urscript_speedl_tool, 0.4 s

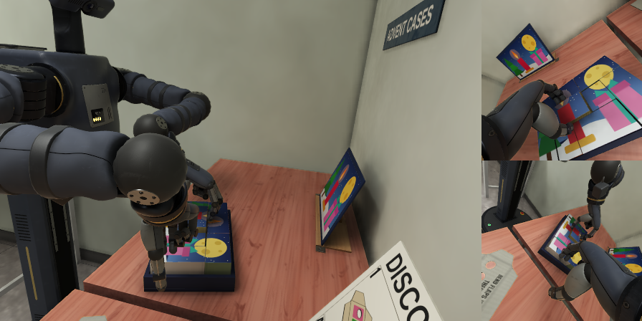R -101 300 383, 6 100 0, -11 0 99, 67, tips 15 5 124, 23 87 125, 6 88 125, -10 40 66, -21 39 60. L -82 337 614, 1 100 1, -100 1 -7, 49, tips 15 -13 124, 24 -77 125, 7 -77 126, -10 -43 56, -22 -42 51. Base. Camera 418, 2 31 95, 100 -7 0

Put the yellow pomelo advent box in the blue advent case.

speedl(in_tool([0.000, 0.000, 0.000, 0.00, 0.00, 0.00]), a=5) # right
rq_move(76) # right
set_thumb([0.000, 0.000, 0.000]) # right
set_index([0.000, 0.000, 0.000]) # right
set_middle([0.000, 0.000, 0.000]) # right
set_ring([0.000, 0.000, 0.000]) # right
set_little([0.000, 0.000, 0.000]) # right
speedl(in_tool([-0.053, -0.011, -0.115, 0.00, 0.00, 0.00]), a=5) # left
rq_move(76) # left
set_thumb([0.000, 0.018, 0.000]) # left
set_index([0.000, -0.024, 0.000]) # left
set_middle([0.000, -0.024, 0.000]) # left
set_ring([0.000, 0.007, 0.012]) # left
set_little([0.000, 0.005, 0.009]) # left
set_base([0.000, 0.000, 0.000])
